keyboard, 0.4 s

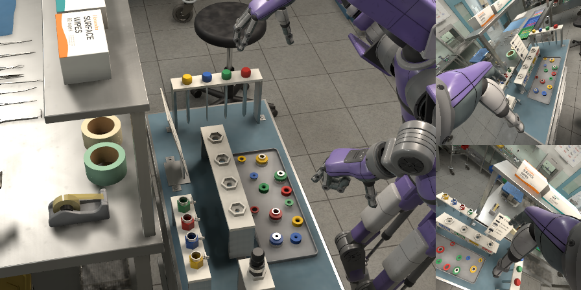R 115 855 1280, 0 100 0, -98 0 -19, 96, tips 15 -12 123, 21 106 124, 4 106 125, -13 107 122. L 246 917 873, 2 99 10, 86 4 -50, 72, tips 15 12 123, 16 -105 124, 6 -44 75, -10 -41 66. Base. Camera 1268, 0 68 74, 100 -1 0

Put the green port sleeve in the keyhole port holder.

L> a6 r7 w9 k3 e8 j1
